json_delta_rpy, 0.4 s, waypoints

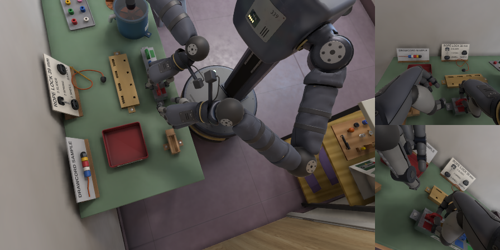R 502 -31 46, 9 -2 -100, 95 -31 9, 0, tips 18 37 106, 19 54 107, 6 45 63, -10 43 56, -22 42 51. L 526 62 133, -7 -64 -77, -99 11 0, 16, tips 15 -26 124, 15 -69 126, 6 -44 74, -10 -40 66, -21 -39 59. Base. Camera 708 272 812, -28 -16 -95, -82 55 15

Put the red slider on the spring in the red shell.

{"right": {"position": {"x": -0.1, "y": 0.0, "z": -5.3}, "rotation": {"roll": 0.0, "pitch": 0.0, "yaw": -0.5}, "thumb": {"thumb_x": 0.7, "thumb_y": 4.0, "thumb_z": -1.6}, "index": {"index_x": 1.1, "index_y": -3.3, "index_z": -1.7}, "middle": {"middle_x": 0.0, "middle_y": 0.1, "middle_z": 0.1}, "ring": {"ring_x": -0.1, "ring_y": 0.3, "ring_z": -0.3}, "little": {"little_x": 0.7, "little_y": -0.9, "little_z": -0.1}}, "left": {"position": {"x": 0.0, "y": 0.1, "z": -0.1}, "rotation": {"roll": 0.5, "pitch": -0.2, "yaw": -0.3}, "grip": 0.17, "thumb": {"thumb_x": 0.1, "thumb_y": -0.1, "thumb_z": 0.0}, "index": {"index_x": -0.1, "index_y": 0.2, "index_z": -0.1}, "middle": {"middle_x": -0.1, "middle_y": -0.2, "middle_z": -0.6}, "ring": {"ring_x": 0.0, "ring_y": -0.1, "ring_z": 0.0}, "little": {"little_x": 0.3, "little_y": 0.1, "little_z": 0.0}}}
